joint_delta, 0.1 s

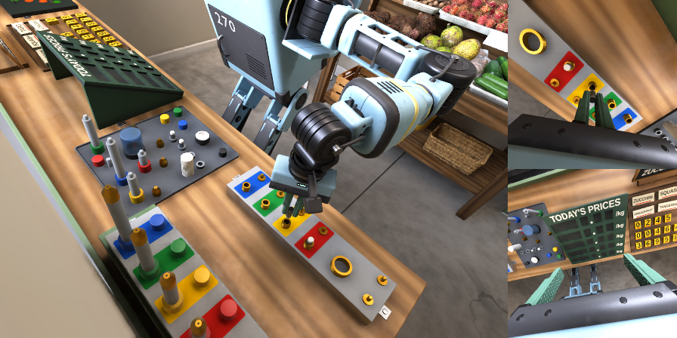R joints 140 38 -77 97 116 -115 67, 438 -193 374, 0 0 -100, 0 -100 0, 110. L joints 125 87 -103 104 90 -87 48, 405 524 92, 0 0 -100, 52 -85 0, 11. Torso joints 430. Base. Camera 739 676 575, -53 -43 -73, -72 68 12

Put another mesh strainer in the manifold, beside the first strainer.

L493498497494496510495498 B500500500
